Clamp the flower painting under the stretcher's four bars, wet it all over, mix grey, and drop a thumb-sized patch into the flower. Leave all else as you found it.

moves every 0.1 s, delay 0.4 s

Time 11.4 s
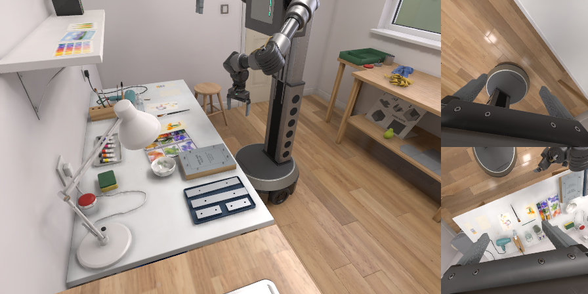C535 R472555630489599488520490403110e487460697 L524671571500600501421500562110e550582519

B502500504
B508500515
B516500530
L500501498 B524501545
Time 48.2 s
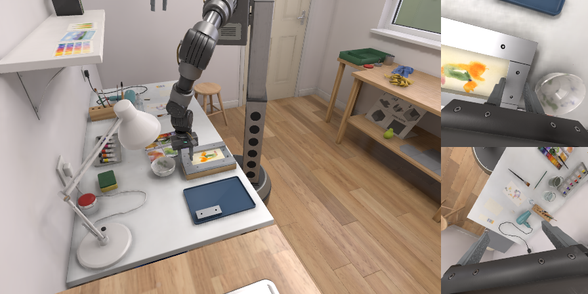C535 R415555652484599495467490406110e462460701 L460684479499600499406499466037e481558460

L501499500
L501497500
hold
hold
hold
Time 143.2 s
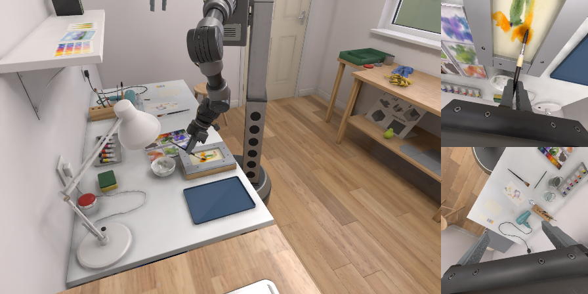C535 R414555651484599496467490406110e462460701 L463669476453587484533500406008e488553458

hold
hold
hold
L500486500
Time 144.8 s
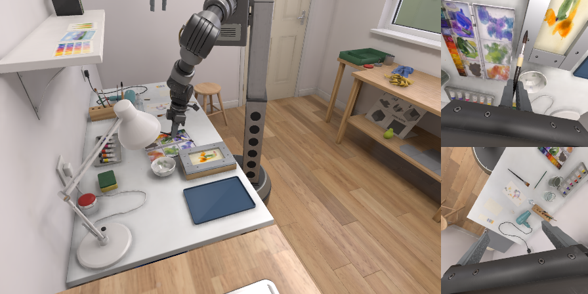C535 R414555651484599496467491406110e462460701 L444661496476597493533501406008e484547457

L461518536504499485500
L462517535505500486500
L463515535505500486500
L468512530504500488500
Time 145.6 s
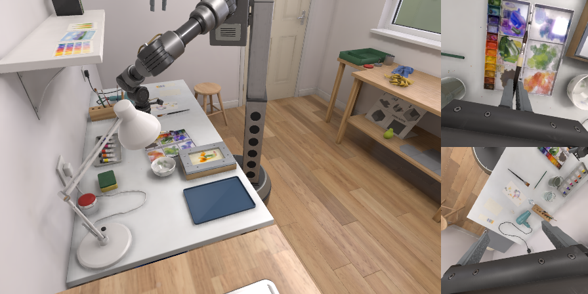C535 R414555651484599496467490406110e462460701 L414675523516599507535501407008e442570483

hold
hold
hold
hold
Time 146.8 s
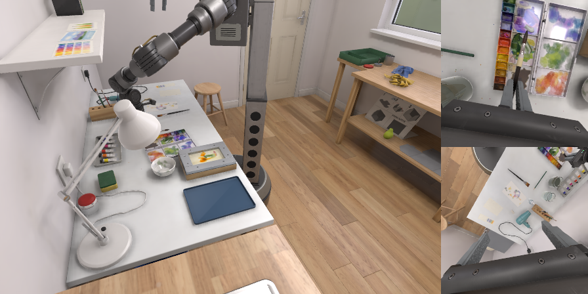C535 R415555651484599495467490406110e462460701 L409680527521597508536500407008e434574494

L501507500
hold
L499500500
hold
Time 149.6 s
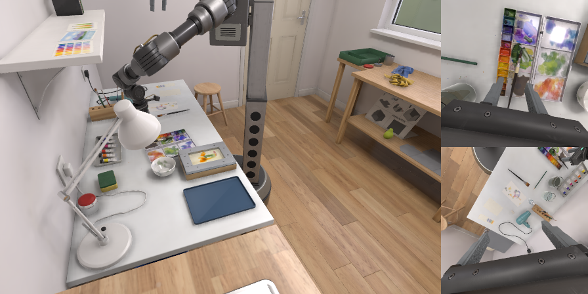C535 R414555651484599496467490406110e462460701 L414672532521597508536500407052e436573491

hold
hold
hold
hold
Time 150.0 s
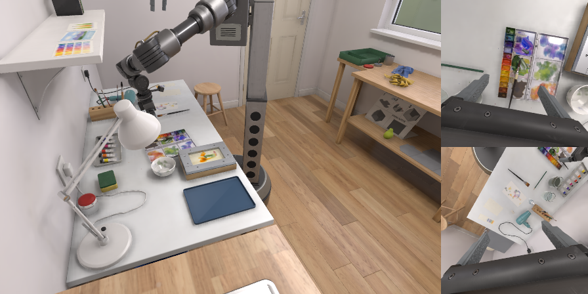C535 R415555651484599495467490406110e462460701 L419664535521597508536500407109e437569487

hold
hold
hold
hold
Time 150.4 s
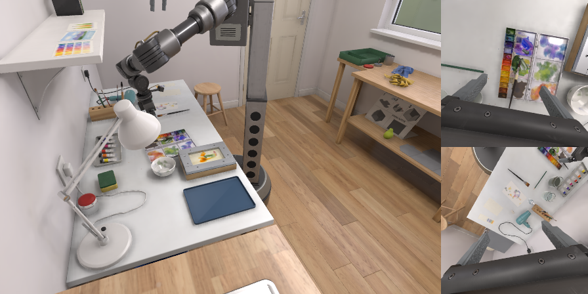C535 R415555651484599495467490406110e462460701 L419664535521597509536501407110e437569487

hold
hold
hold
hold
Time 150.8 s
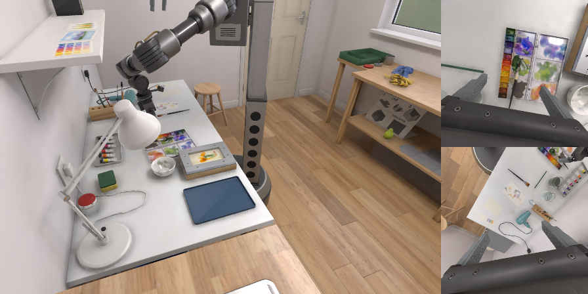C535 R414555651484599495467490406110e462460701 L419664535521597509536501407110e437569487

hold
hold
hold
hold
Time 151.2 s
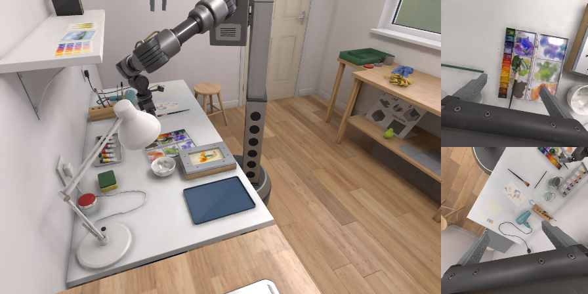C535 R414555651484599495467490406110e462460701 L419664535521597509536501407110e437569487

hold
hold
hold
hold
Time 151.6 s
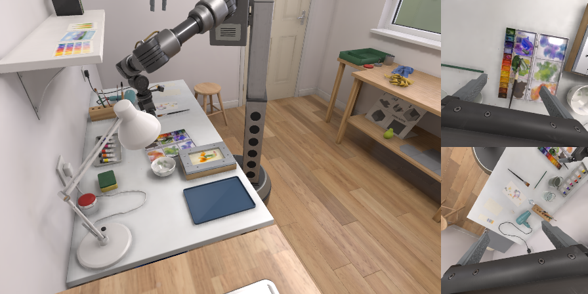C535 R414555651484599495467490406110e462460701 L419664535521597509536501407110e437569487

done
